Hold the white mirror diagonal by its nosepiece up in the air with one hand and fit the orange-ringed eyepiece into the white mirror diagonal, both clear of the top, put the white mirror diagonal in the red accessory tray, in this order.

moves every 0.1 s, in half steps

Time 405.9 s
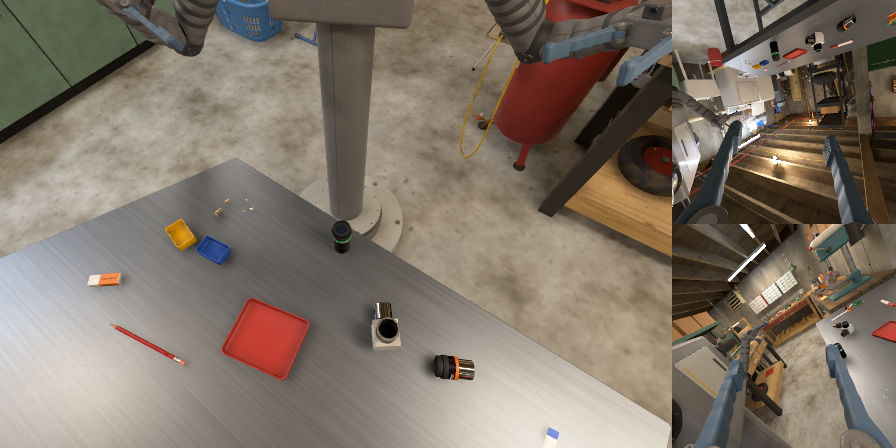C559 R438579406589507455457544421124e391640485 L593589375409510460535465413124e621633459

R500500500500500500460 L500500500500500500460
R501504494501500503460 L497502496499502497460
R503512481503500506460 L491506491497504494460
R507526458507502513500 L481514480493508487460
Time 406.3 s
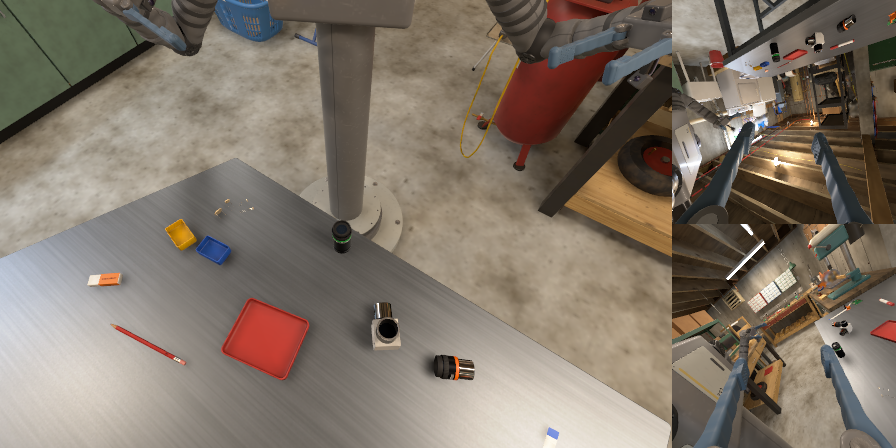C559 R439580404589509455456543422098e390640485 L593589374409511461532463413084e621633459

R510540432511502522460 L466522470490512481474
R513554411516504529461 L457528458488514473500
R515564394517504535500 L449534451485518469500
R517570386519506540500e416426417 L447536448484520466500
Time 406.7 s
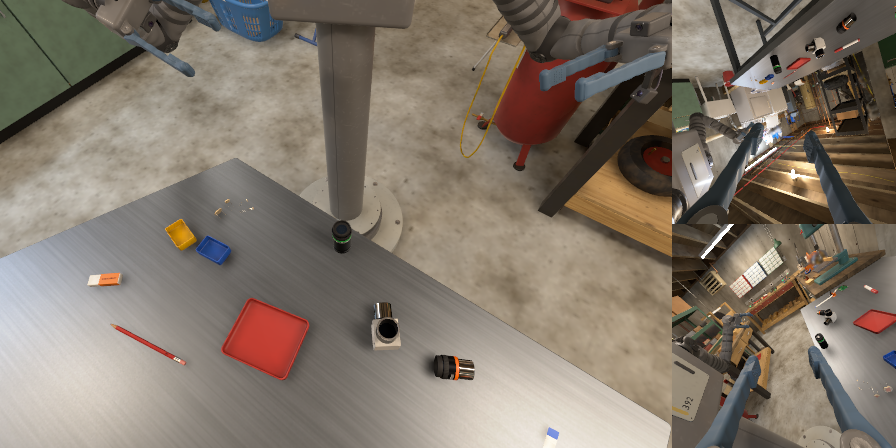C559 R441589389585528456448542426063e379632478 L585594367408523469518453414063e626629454

R517572382518506542500e423420400 L446538445484520464500
R516572381518508542500e437420387 L444538444482520463500
R514572380519508540500e453424378 L444538444482520463500
R514572380519508540500e475432367 L445538442482520463500
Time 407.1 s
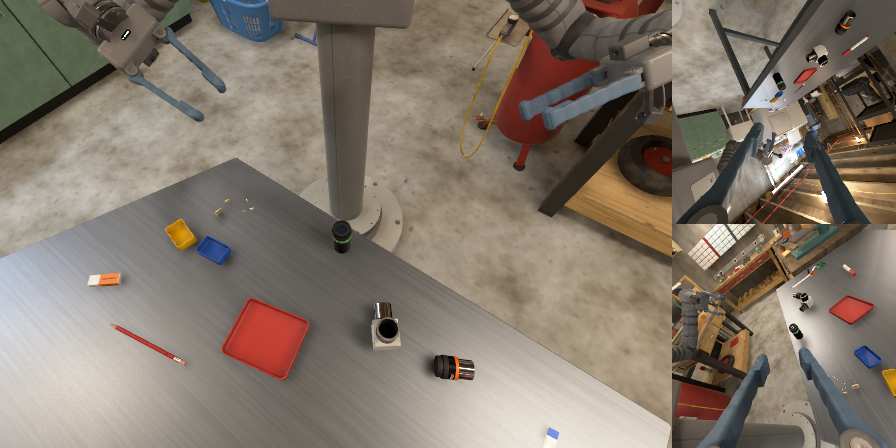C559 R444602368575552459437537432047e367619459 L575601358411540477495443418063e633621444

R514572380518506542500e495442360 L445538442483520465500
R515570382518506542500e515450357 L445538442483520465500
R516570381518506542500e531454357 L445536442481520464500
R516570381518506542500e543454359 L447536443481520464500
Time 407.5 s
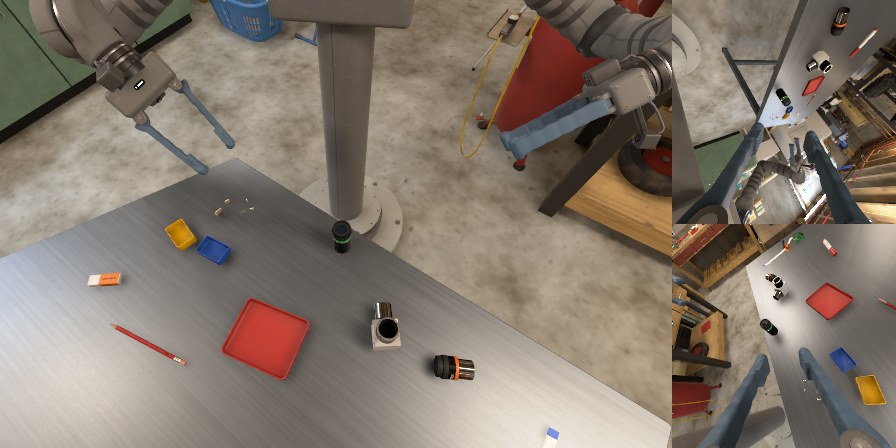C559 R447614348559572465428529437047e368610435 L566607348419556484473439426063e638611432

R516570381518506542500e553452363 L447536443481520464500
R516568381518506542500e565448367 L448538441481518464500e497452414
R517566382518506542500e576446371 L448536441481518464500e483464411
R517566382518506542500e588444375 L448536441481520464500e472476407
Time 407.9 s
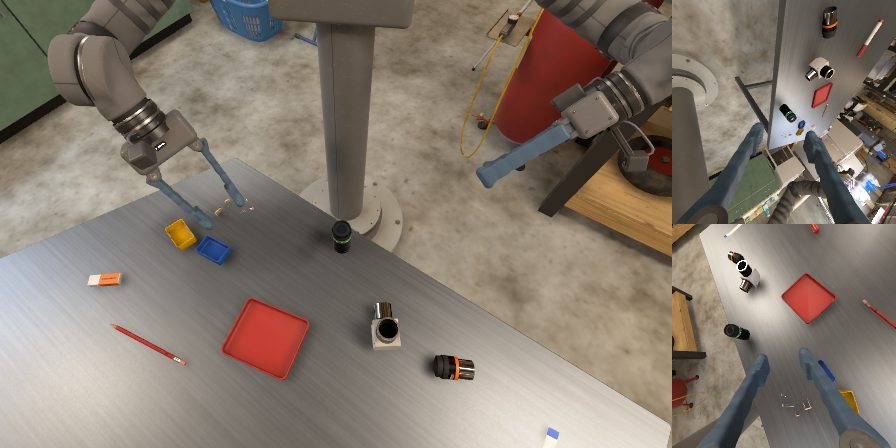C559 R449626328540588473421518442047e378602412 L557614338431571486451440437063e638602417

R517566382518506542500 L446536440481520464500
R516564388516506541500e607432390 L446536440481520464500
R515560394515504538500e612430402 L444534439481520464500
R512548413512504532500e601436421 L443534441481520464500
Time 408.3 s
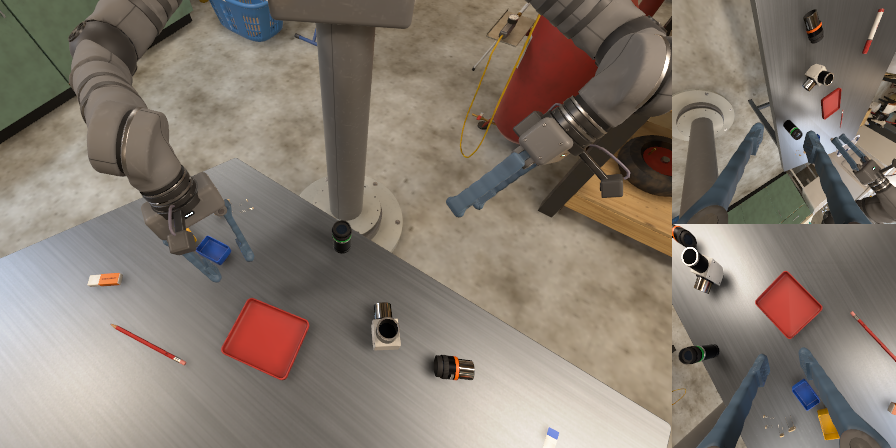C559 R452637309518597483417506445047e396591393 L548620328445582486432446450063e631600401

R507534433507504524500e582448443 L443534441481520464500
R504518459503502515500e552464467 L446534440481520464500
L446532440482520463500
R502502492 L446534440482520463500
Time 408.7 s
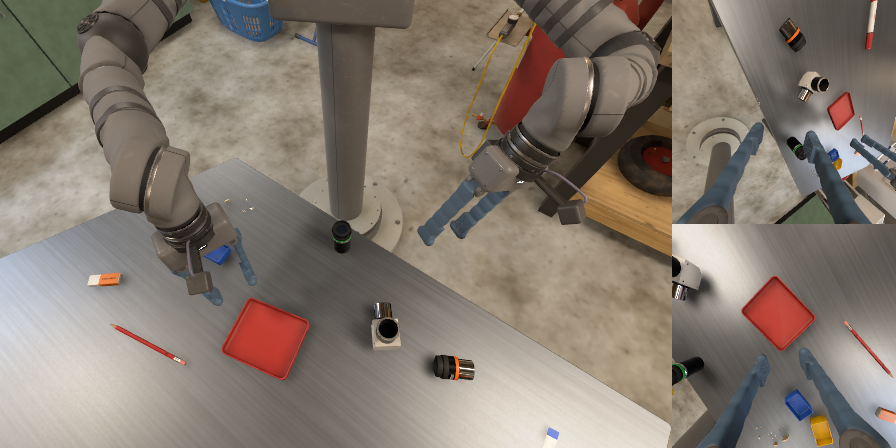C559 R452641303510599486416501446047e407584385 L538626318462591483416458465063e620597386

L446534440482522463500
L446534440481522464500e432464433
L446532440481522464500e433452435
L446532440481520464500e433442440
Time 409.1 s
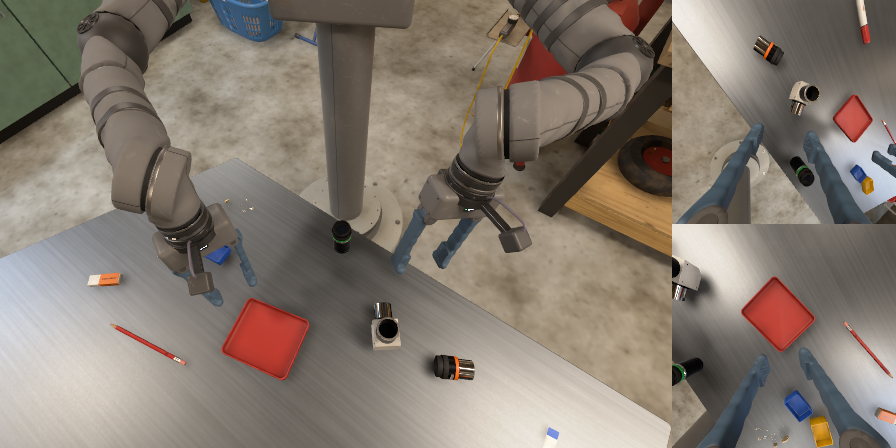C559 R452641302509598485416500446047e407584385 L529632308479595477405475480063e608592374

L448532441481520464500e427440441
L450532442483520465500e424442447
L452528446483518468500e425448454
L461522455485516473500e433458465
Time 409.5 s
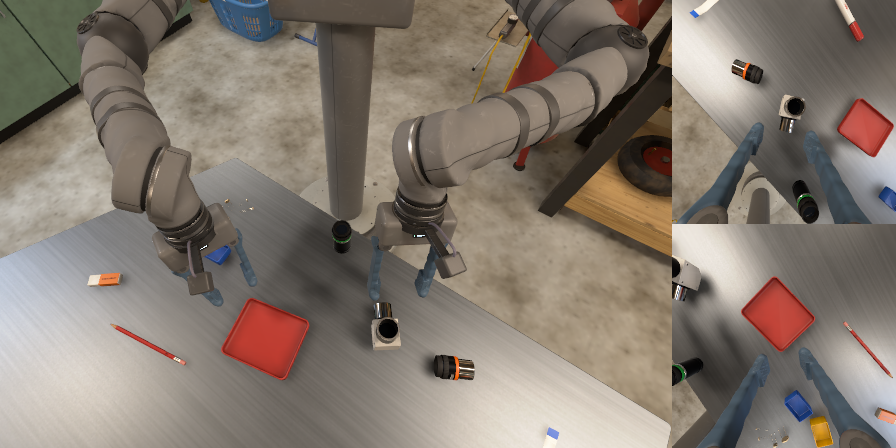C559 R452641302510598485416500446047e407584385 L520638299495595470400493493063e595582365

L473516467488512480500e449470476
L484510480e469482485
hold
hold
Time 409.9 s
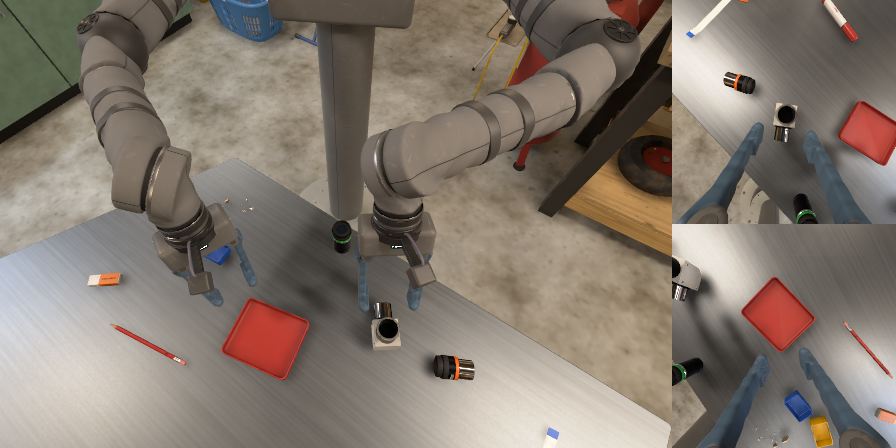C559 R452641302510598485416500446047e407584385 L517639295501594466400500497063e588578362

hold
L500502500
L500510496
L500522491e494500499
L498540483e489498496
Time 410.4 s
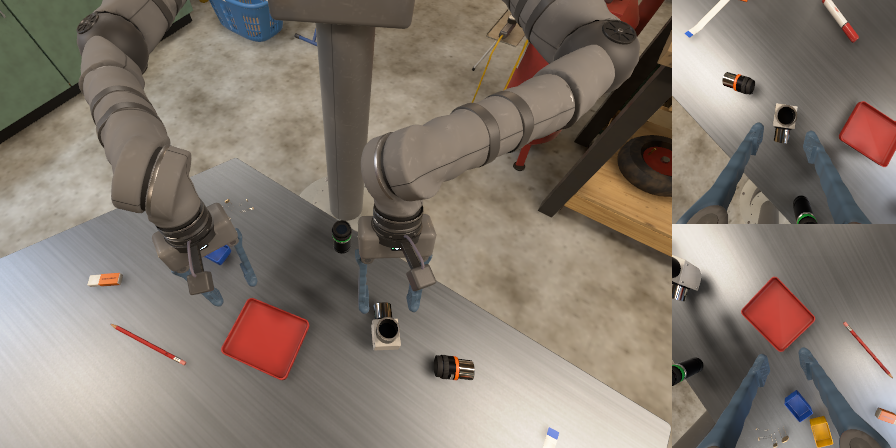C559 R452641302510598485416500446047e407584385 L518641295501594466400500497063e587578362

L497556476e482498495
L499568472498500499500e478512495
L499572472
L500566475
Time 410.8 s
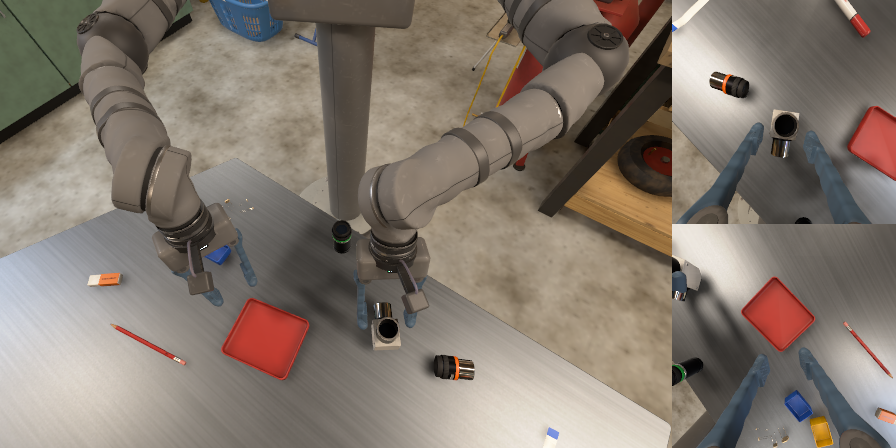C559 R452641302510598485416500446047e407584385 L517651290501594466400500497063e584579361

L500554479
L501538487
L500524491
hold
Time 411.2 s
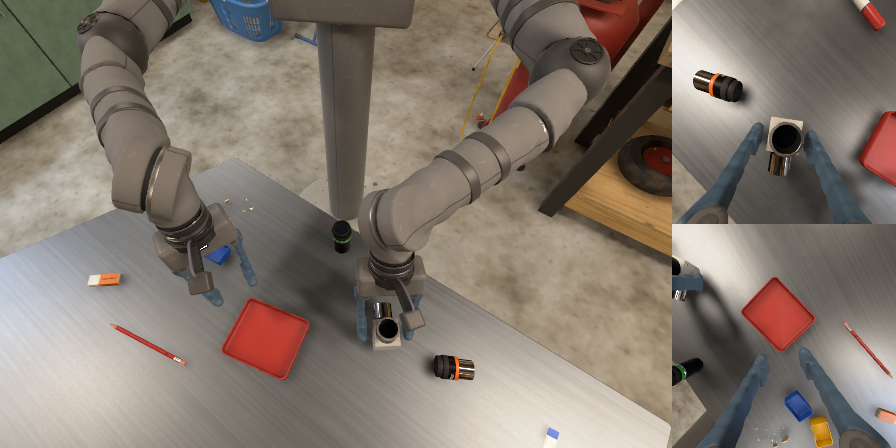C559 R452641302510598485416500446047e407584385 L517659287501594466400500497063e581583361

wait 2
L500500500500500500460
L500500500500500500460
L500500500500500500460
hold
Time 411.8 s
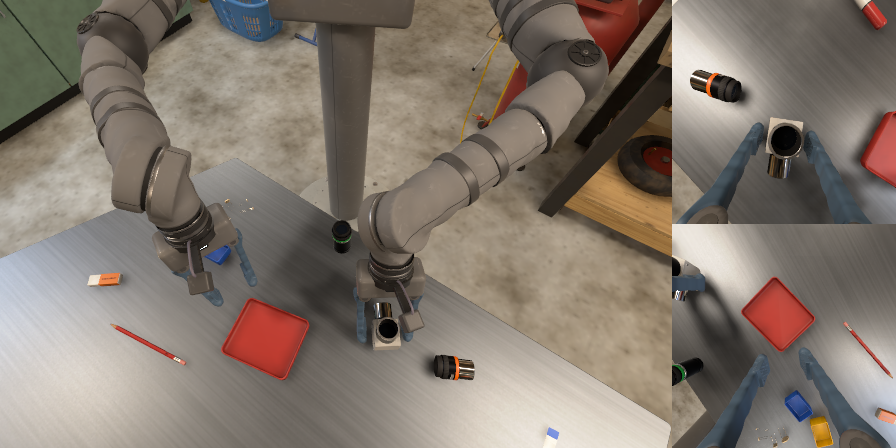C559 R452641302510598485416500446047e407584385 L517659287501594465400500497060e581584361

L500500500500500500460
L500500500500500500460
L500500500500500500490
L500500500500500500490
L500500500500500500490
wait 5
L500490500
L499480502
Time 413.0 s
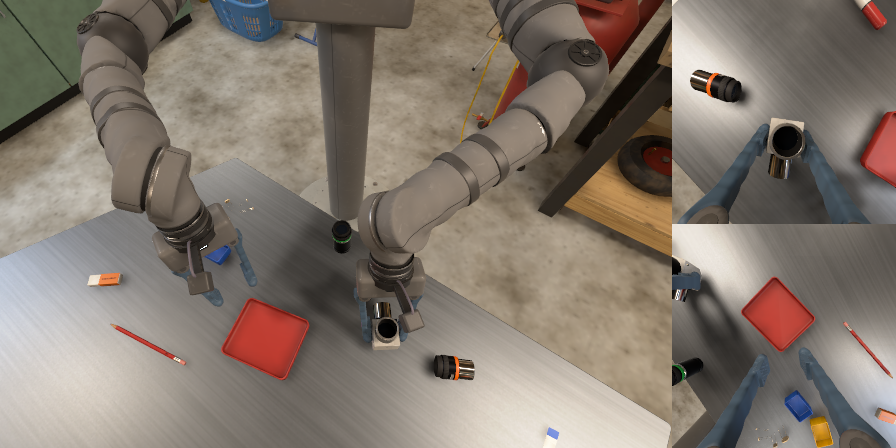C559 R452641302510598485416500446047e407584385 L517659287501594465400500497043e581584361

L495468504500496500500
L490462510500488500500
L479464518500478500500
L469472524500468500500
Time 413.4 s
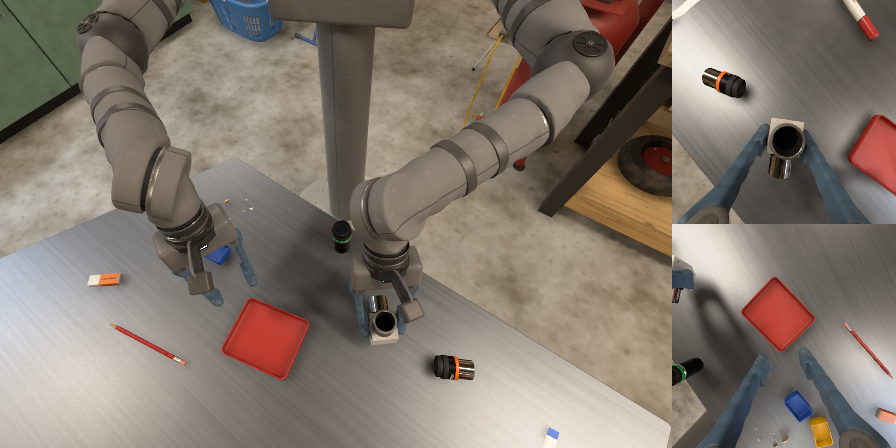C559 R452641302510598485416500446047e407584385 L515653289503594465401500489043e580580360

L459484532500460500500
L456492535501456498500
L454496538501454498500e438482488
L455500537500454500500e435474489
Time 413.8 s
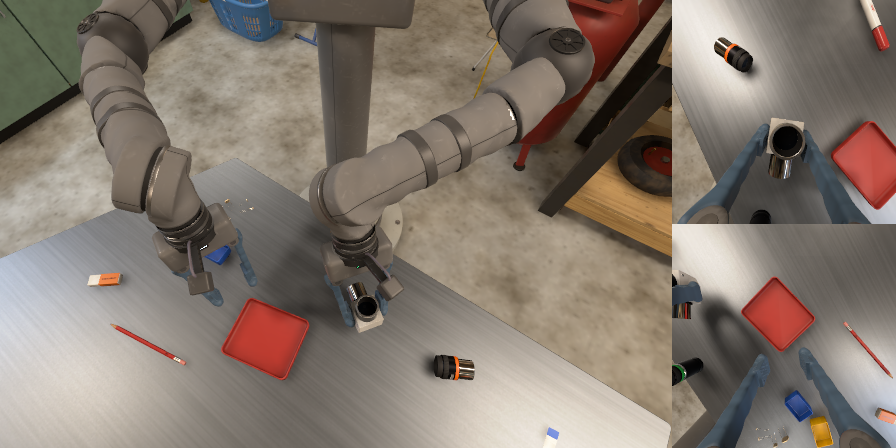C559 R452641302510598485416500446047e407584385 L508652295513594468407500464043e572578358

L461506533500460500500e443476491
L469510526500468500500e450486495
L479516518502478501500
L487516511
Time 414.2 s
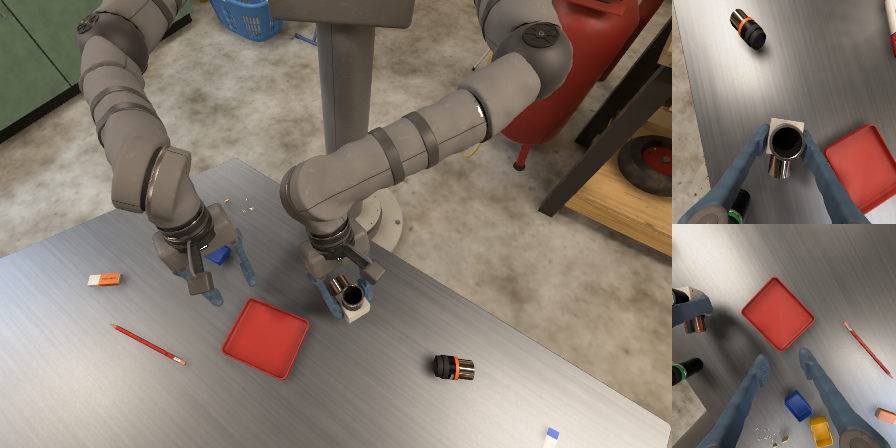C559 R452641302510598485416500446047e407584385 L503653299518594470414500449043e563576357

L494512506500494500500
L499506502
hold
hold
hold
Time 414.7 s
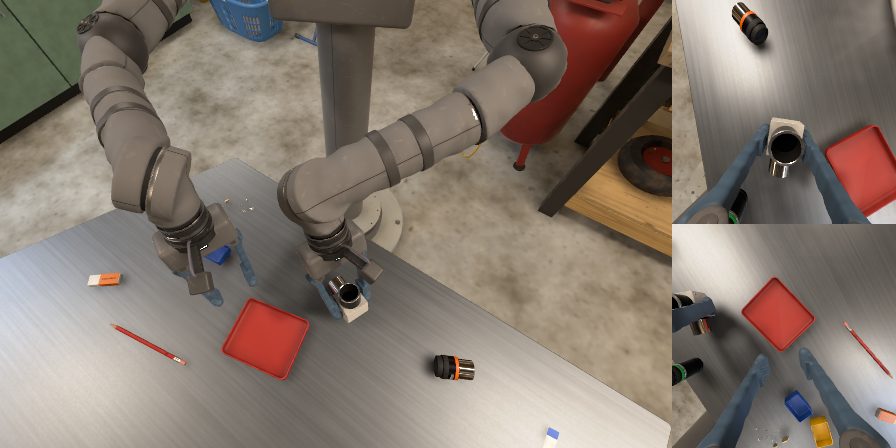C559 R452641302510598485416500446047e407584385 L502655300519594471416500446043e562576357

L500502500503500502500
L500504500507500504500
L500510500511500509500
L500514500515500510500
